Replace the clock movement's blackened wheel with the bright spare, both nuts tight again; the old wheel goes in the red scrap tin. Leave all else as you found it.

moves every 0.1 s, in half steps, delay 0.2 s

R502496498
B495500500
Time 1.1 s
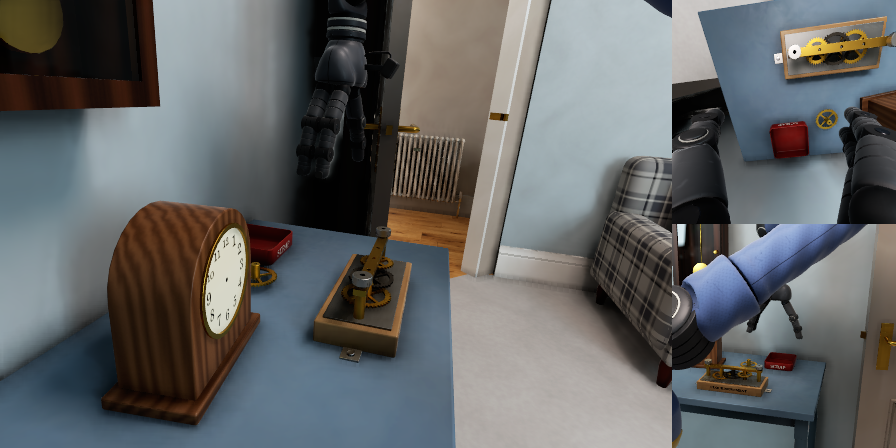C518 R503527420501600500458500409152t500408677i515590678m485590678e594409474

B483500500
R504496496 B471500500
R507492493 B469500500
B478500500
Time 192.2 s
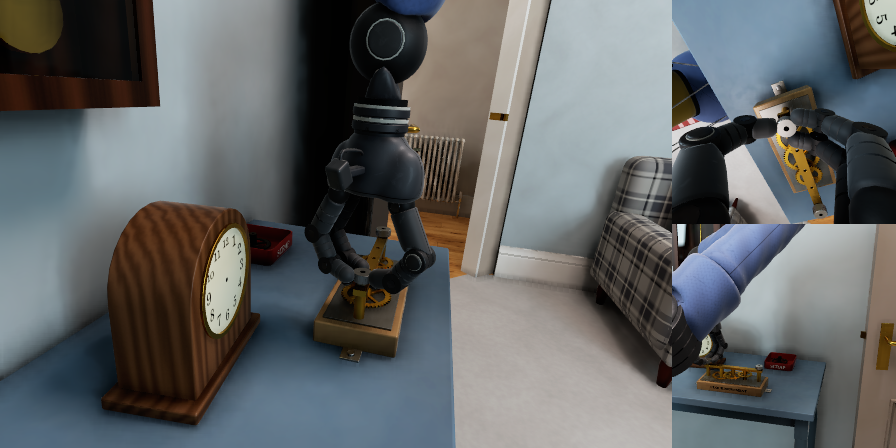C518 R513555362500600500421500561012t500481657i515517659m485515659e564408439

Rt500504499
R500500496500528500500m500496499
R498500496500568500500t500505498e495516511
R498498498500588500500i500495498
R498498496500596500500
R498498498500596500500e495522513
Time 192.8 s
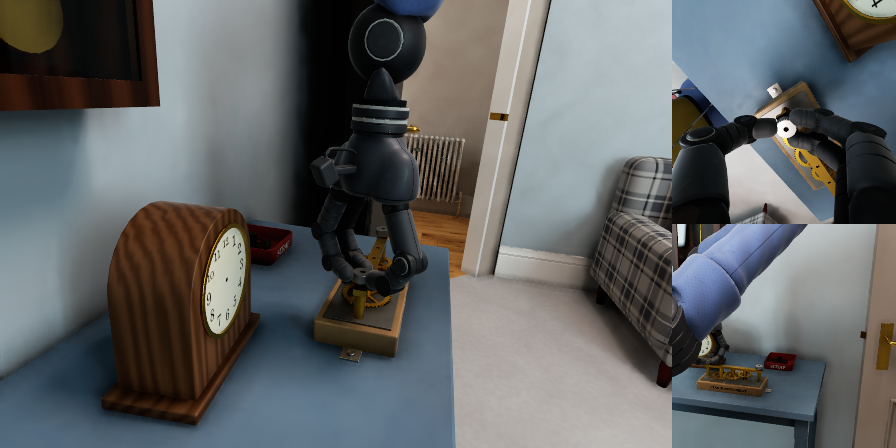C518 R513555362500600500445500583011t500482658i515515659m485515659e563410440

R500498498500596500500
R500498498500596502500e497520512
R500498498500594502500
R500498498500596500500
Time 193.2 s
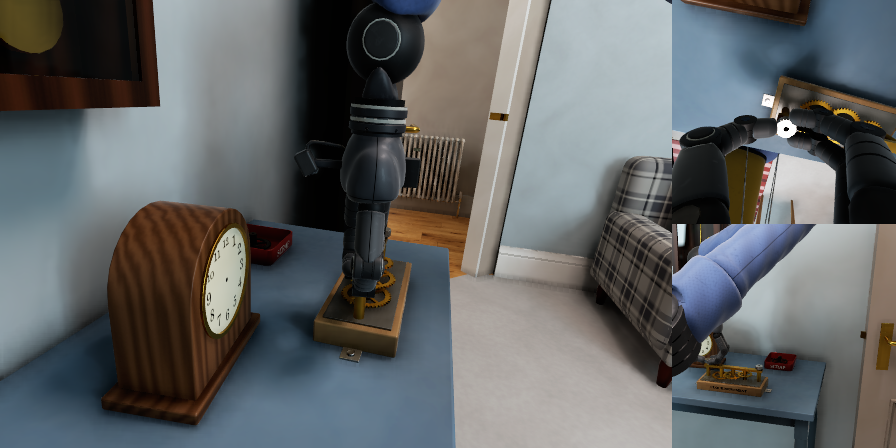C518 R512555362500600500514500599011t500482658i515515659m485515660e562414443

R500498498500596500500e497520512
R500498500500594500500
R500498498500596500500e497518512
R500498500500594500500
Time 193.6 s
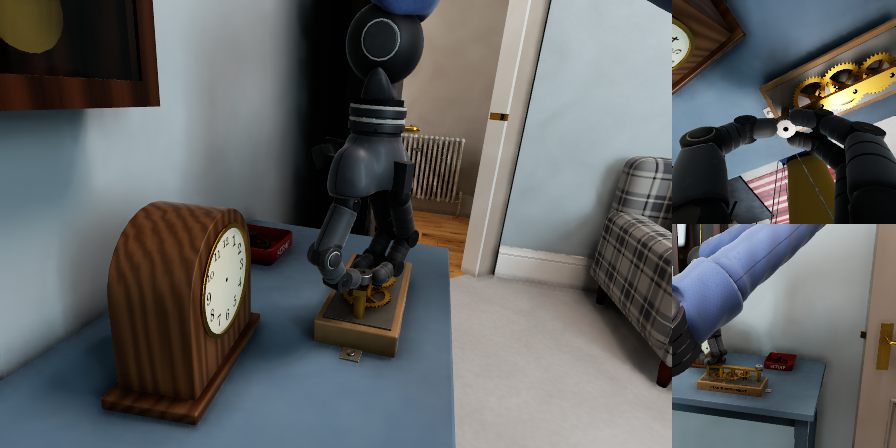C518 R512555362500600500576500565011t500482658i515515659m485515660e562418445

R500498500500596500500
R502498500500594500500e499520512
R502498500500594500500
R502498498500596500500e499518510
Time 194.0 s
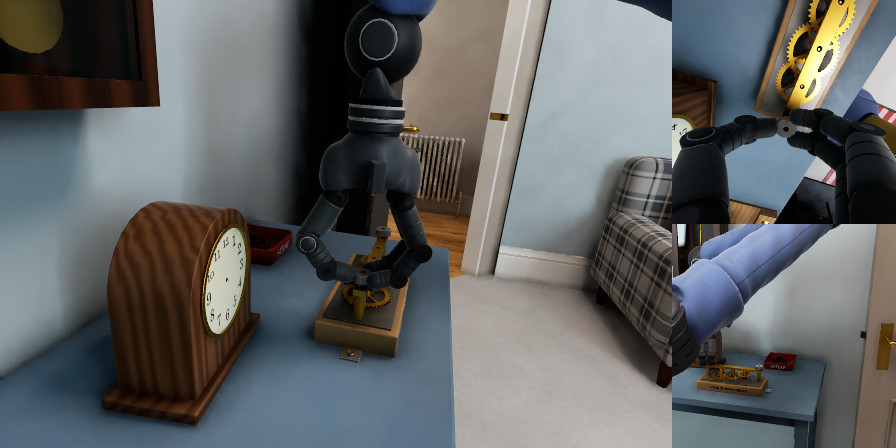C518 R512555363500600500600500499011t500482658i515515659m485515660e561422448

R502498498500594500500
R502498498500594500500e499518510
R502498498500596500500
R504498498500594500500
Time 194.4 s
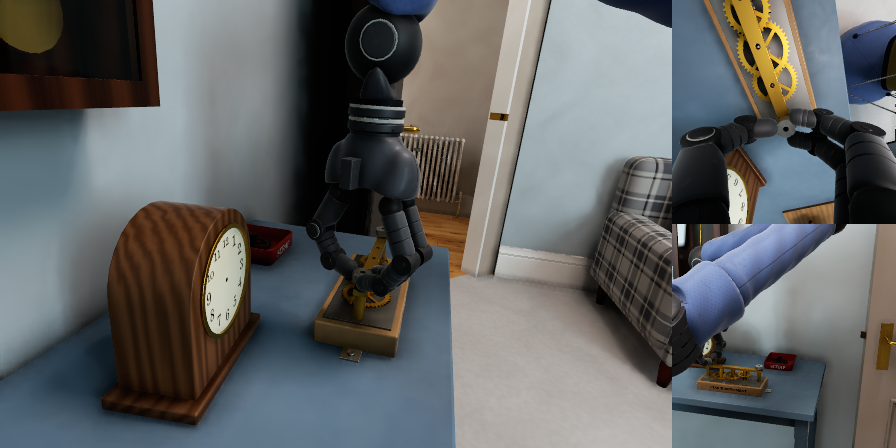C518 R512555363500600500574500433011t500482658i515515659m485515660e561425450

R504498498500594500500e499518510
R502498498500596500500
R502498496500596500500e499516508
R502498498500596500500
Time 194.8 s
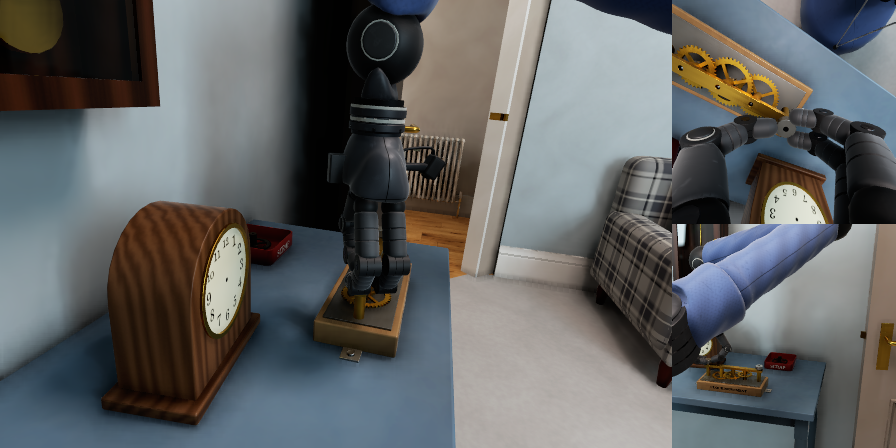C518 R512555363500600500512500401011t500481658i515515659m485515660e561429452

R502498496500594500500
R502498496500594500500e496518504
R502498496500596500500
R502498496500596500500e498514504
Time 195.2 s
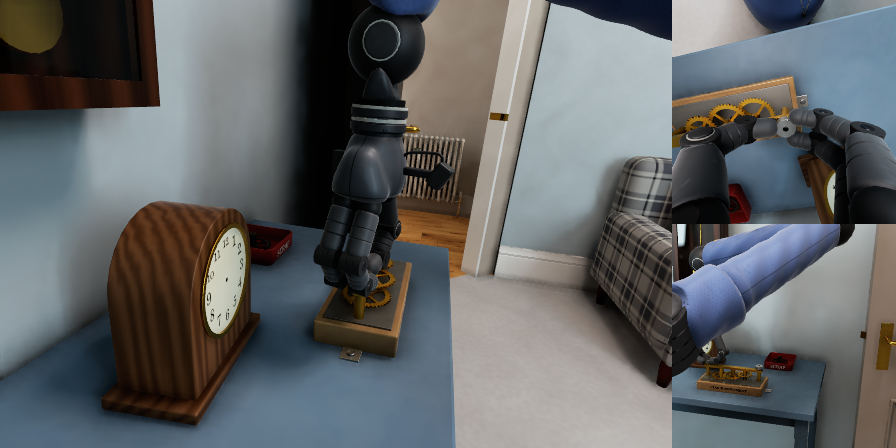C518 R513555363500600499443500418011t500481658i515515659m485515660e560433453

R502498496500592500500t500504498i500498499m500497499
R502498496500564500500t500502499i500499499m500499499e500502500
Rt500499500i500501500m500501500e503484494
R500498498502476500500t500498500i500502500m500502500e504464485
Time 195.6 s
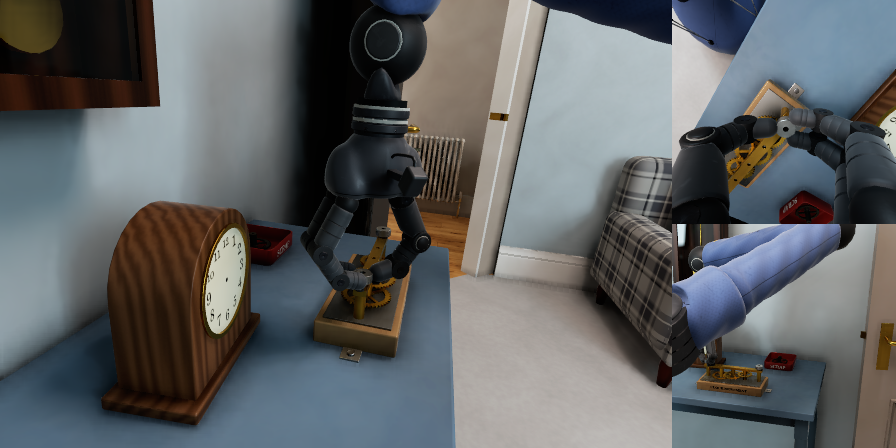C518 R513555363500600500404500472011t500481658i515515659m485515660e560435454

R500498498502436500500t500497500i500503500m500503500e505468487
R500496498500414500500t500496500i500504500m500505500
R500498500500408500500t500497500e506488499
R500498500500406500500t500497500m500503500
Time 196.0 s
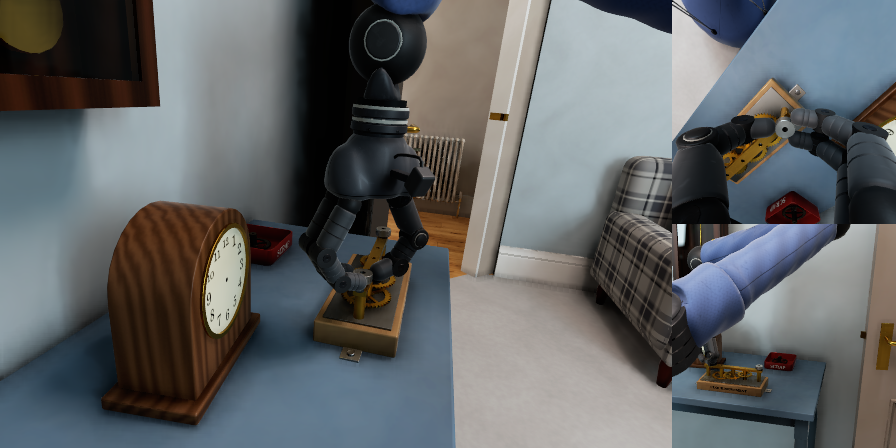C518 R513555363500600500414500448017t500478658i515517659m485517660e560429451

R500496498500404500500t500499500i500502500m500503500e503488494
R500498498500404500500t500501500m500502500
R500498498502406500500t500501500i500502501
R500498498502410500500
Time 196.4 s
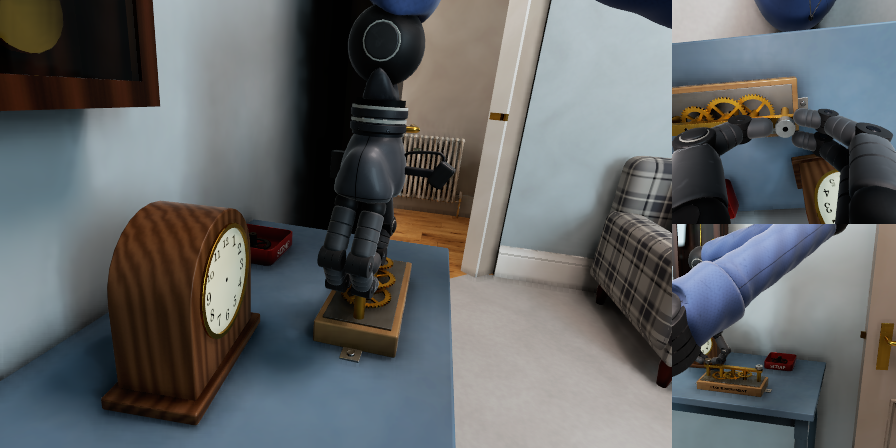C518 R512555363500600500470500405023t500475658i515520659m485521660e561426450

R498498496500410500500
R500498498500408500500
R500496498502406500500
R500496496502404500500e501488494
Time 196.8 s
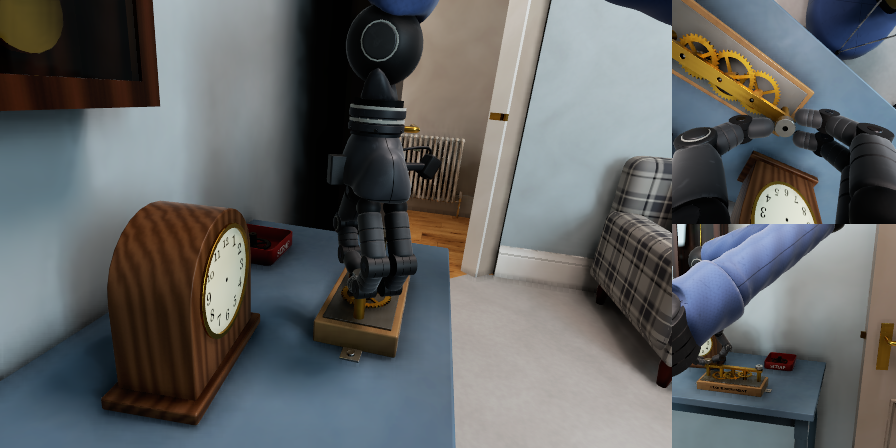C518 R512555363500600500538500407023t500476658i515522660m485522660e561424449

R499498494500404500500
R502498496500404500500e503486494
R502498498500404500500
R502498496500406500500e503484492
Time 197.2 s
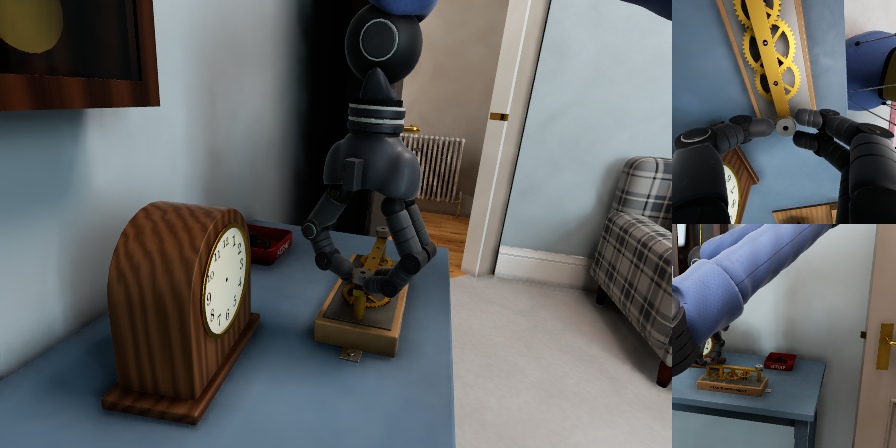C518 R512555363500600500590500456023t500476658i515522660m485522660e561422447

R500498496500404500500
R500496496500404500500
R502498496502404500500e501484490
R504498496502404502500
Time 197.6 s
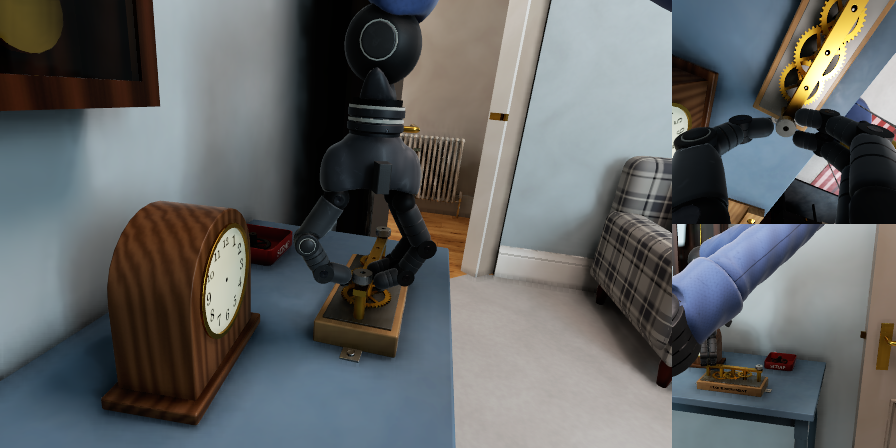C518 R512555362500600500596500527023t500476658i515522660m485522660e562417445

R502496496500404500500e505482491
R502498498500404500500
R502498498500406500500e505484493
R504498498500406500500
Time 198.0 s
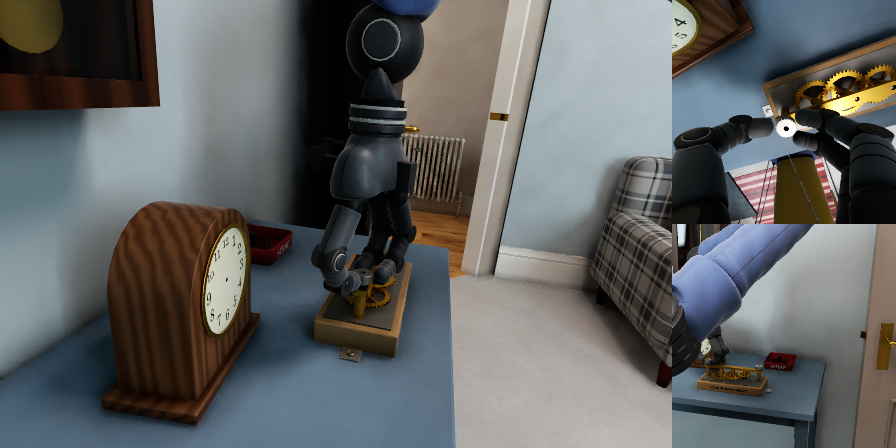C518 R512555362500600500553500585023t500476658i515522660m485522660e562413442

R504498498500404500500
R502498498500404500500e503484488
R502496498502404500500t500503500i500498500m500498500
R502496498502406500500t500505500i500495500m500495500
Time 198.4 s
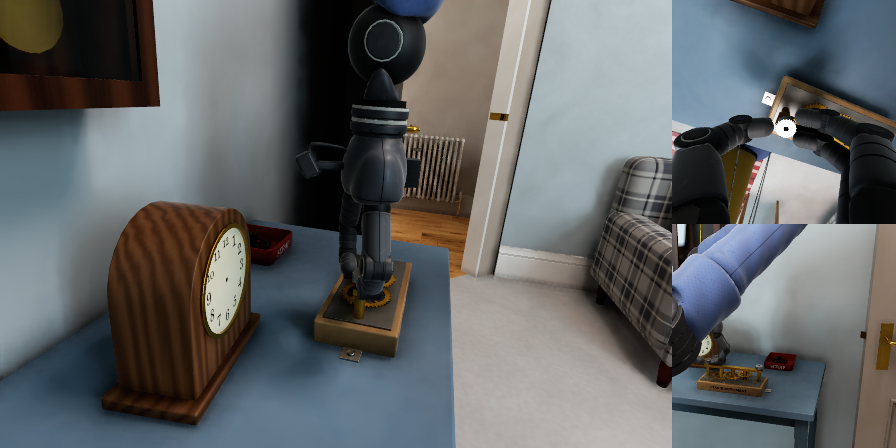C518 R513555362500600500484500599023t500476658i515522660m485522660e563410440

R502498498500404500500e505488491
R502498500500426500500t500504500i500495500m500495500
R502498500500466500500t500498500i500495500m500495500
R500498498500492500500i500495500m500500501
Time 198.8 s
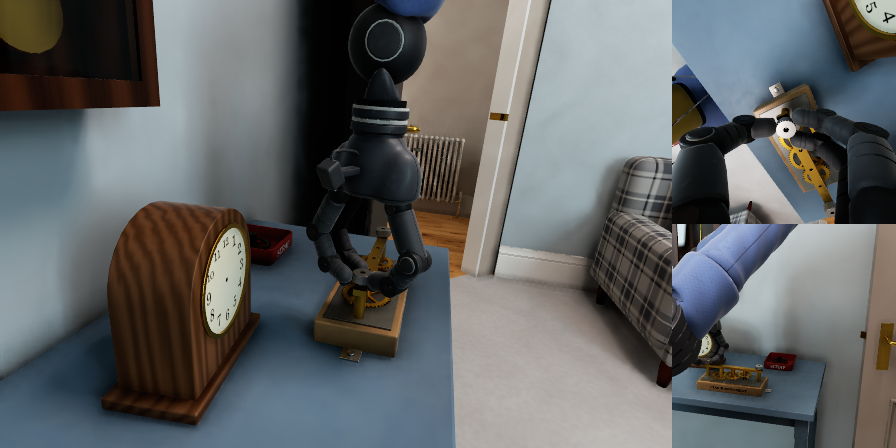C518 R513555362500600500424500565015t500480658i515518660m485518660e564405436

Rt500500499i500500499m500500499
Rt500504499i500499499m500498499
R502498496500522500500
R502498496500562500500t500504499i500498499m500497499e497514512
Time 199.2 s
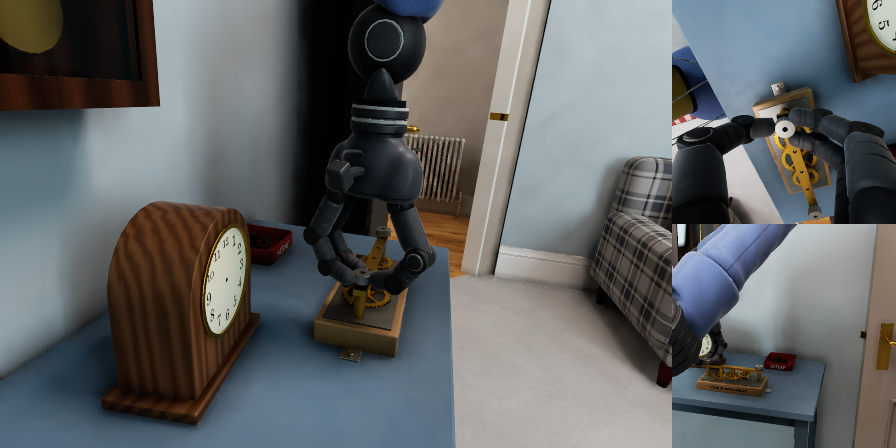C518 R513555362500600500418500558014t500479658i515515660m485517660e564405436

R500498498500588500500i500497498m500497498
R500498498500596500500t500503498m500496498e496520517
R500498498500594500500t500504498i500496498
R500496496500594500500m500496498
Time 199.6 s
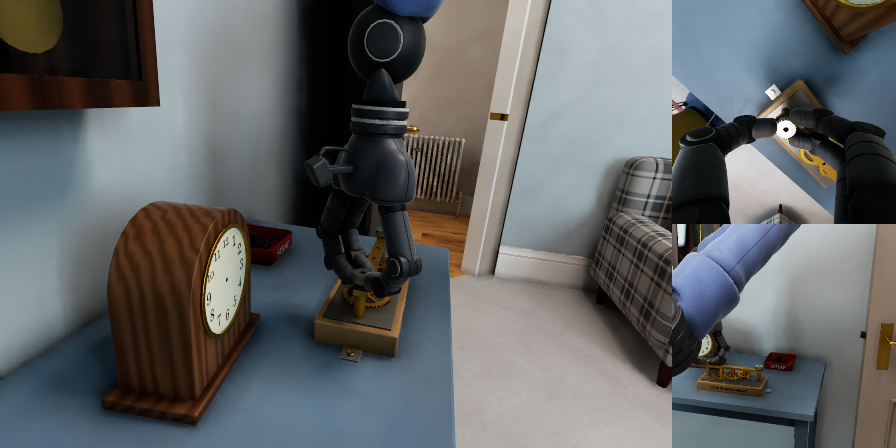C518 R513555362500600500455500589012t500481658i515515659m485516660e563407437

R500496498500596500500t500505498i500495498m500495498e498520514
R500498498500596502500
R500498498500596502500t500506498
R500498498500596500500e498520514
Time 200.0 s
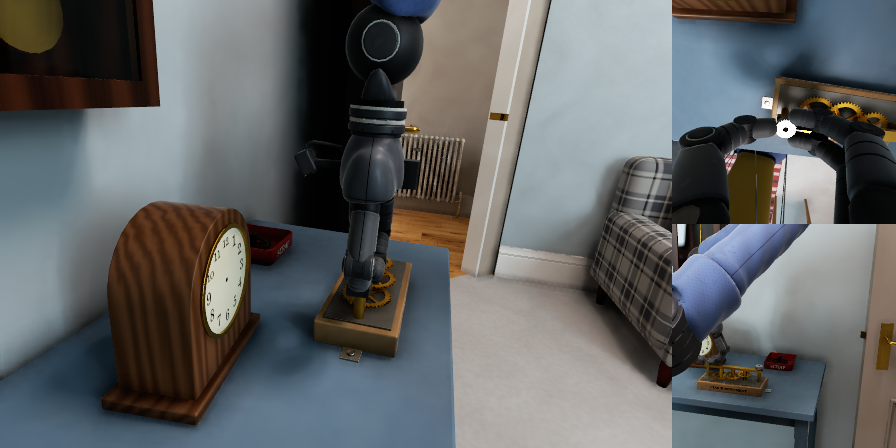C518 R512555362500600500525500597011t500481658i515514659m485515659e563411440

R500496498500594500500
R502498498500596500500
R502498498500596500500e498520514
R502498500500596500500
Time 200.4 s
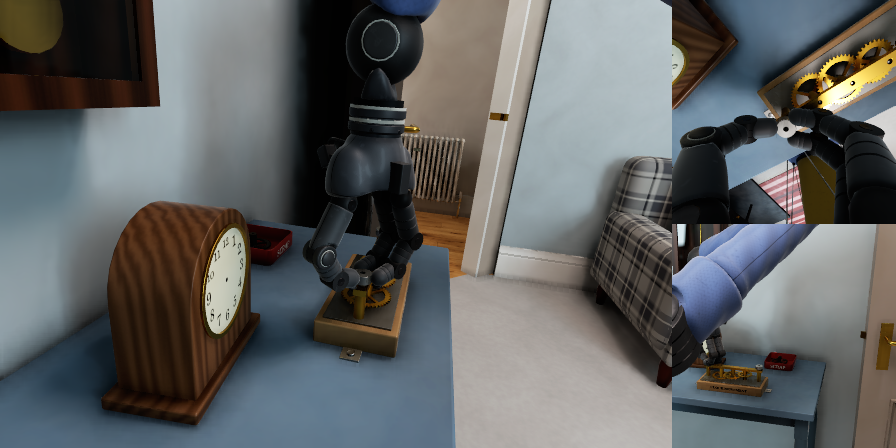C518 R512555362500600500583500556011t500482658i515514660m485515660e562415443

R502498498500594500500e497518512
R502498498500596500500
R502498498500596500500e499520512
R502498498500594500500
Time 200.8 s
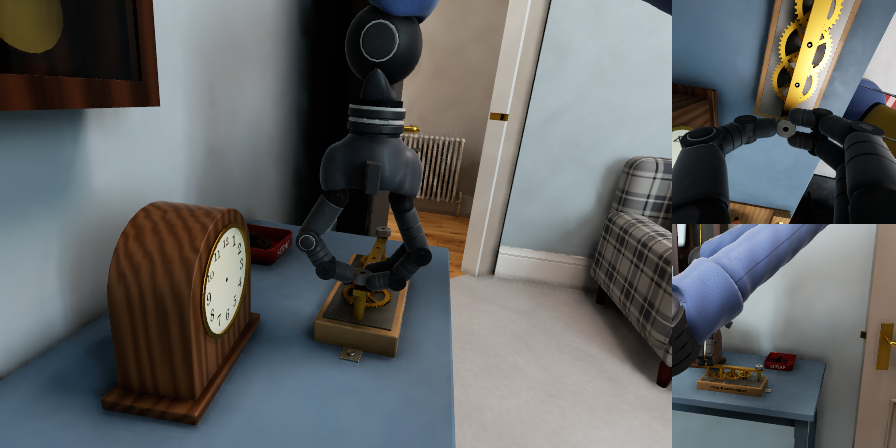C518 R512555363500600500599500486011t500482658i515514659m485515660e562419446

R502498498500596500500
R502498498500594500500e497518510
R504498498500596500500
R504498498500596500500e499516510
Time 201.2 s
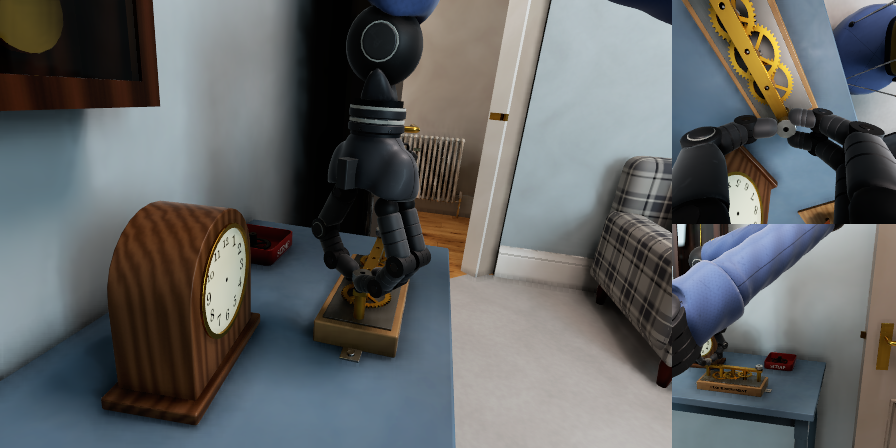C518 R512555363500600500565500424011t500482658i515514659m485515660e562423449

R502498498500596500500
R502498496500594500500
R502498496500596500500e499520512
R502498496500596500500
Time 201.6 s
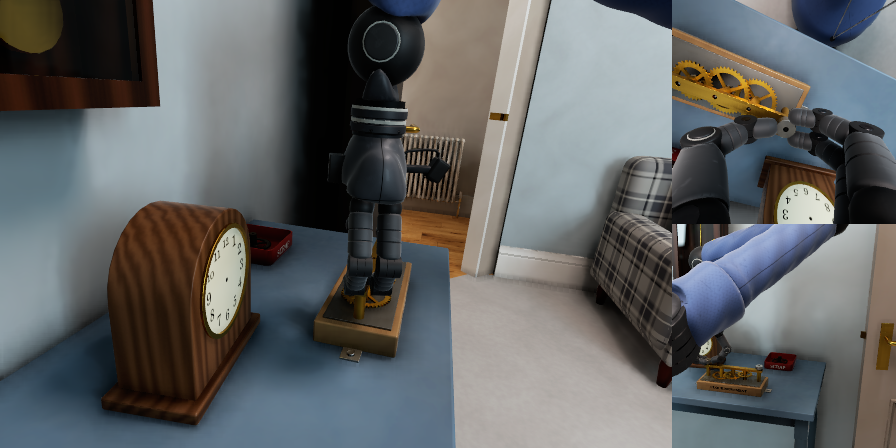C518 R512555363500600500498500400011t500482658i515514659m485515660e561426450

R502498496500594500500e499516508
R502498496500594500500
R502498496500596500500e497518506
R502498496500596500500t500506497i500496499m500496499
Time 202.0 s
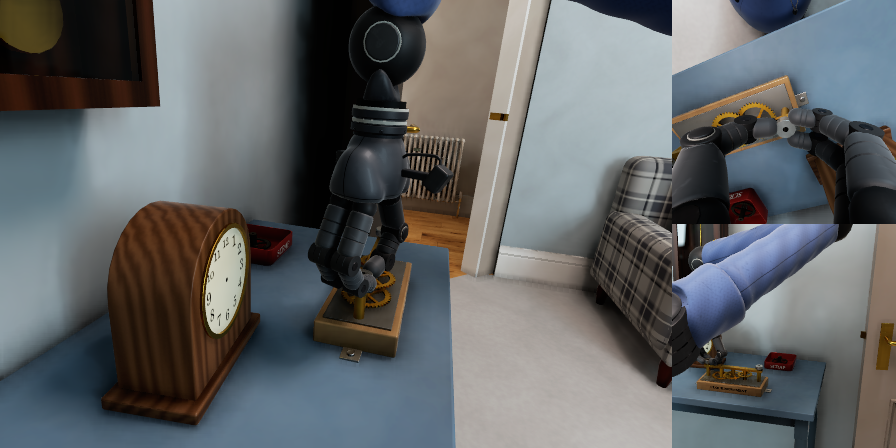C518 R513555363500600500432500427011t500482658i515514659m485515660e561430452

R502498496500572500500t500503498i500498499m500498499
R502498498500532500500t500499500i500500499m500500499
R500498498500482500500t500498500i500502500m500501500e502496500
R500498498500436500500t500497500i500503500m500503500
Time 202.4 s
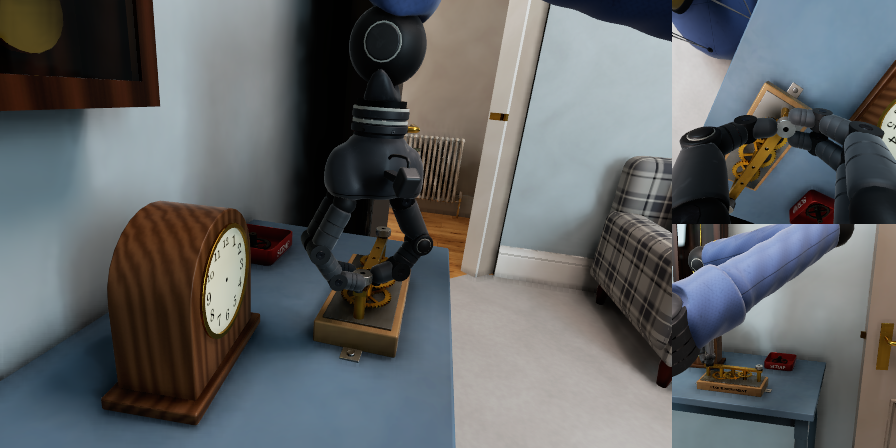C518 R513555363500600500403500477011t500481658i515514660m485516660e560433453

R500498498502410500500t500496500i500504500m500504500e504488498
R500498500502404500500t500496500i500506500m500506500
R500496498500404500500m500505500e506486497
R500498498500404500500t500499500m500503500
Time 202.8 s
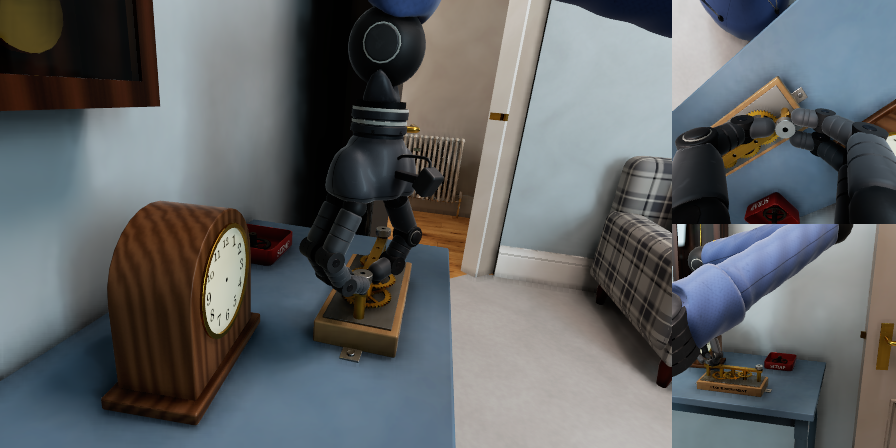C518 R513555363500600500425500434019t500477659i515518660m485519660e560431452

R500498500500404500500t500501500m500501500e504486496
R500498498500406500500t500501500
R500496498500404500500e503486494
R500498498502402500500
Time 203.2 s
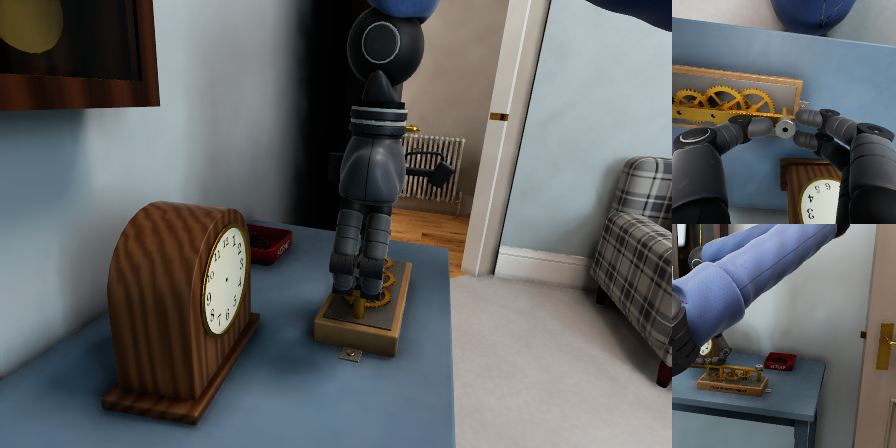C518 R512555363500600500488500401024t500476658i515522660m485522660e561428451

R498498496502402500500e501484492
R500498496500404500500
R500496496500406500500e504486496
R502498496500406500500
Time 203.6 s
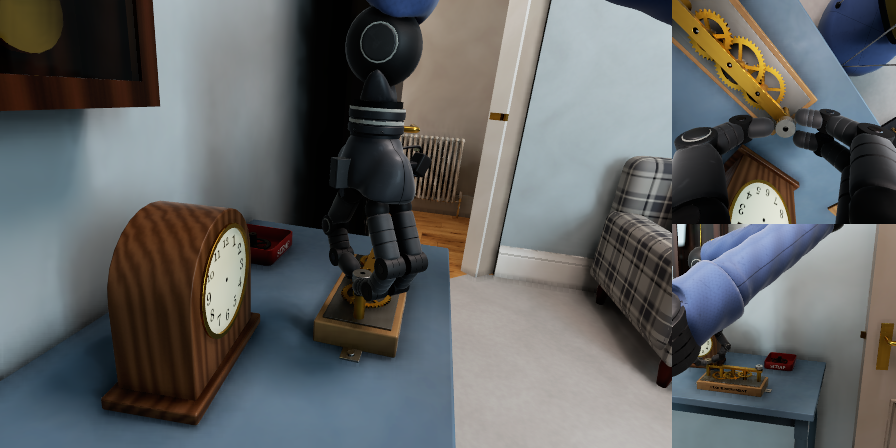C518 R512555363500600500558500419023t500476658i515522660m485522660e561424448

R502498496500404500500e503486492
R500498496500404500500
R500496496500404502500
R502498496500406502500e503484492
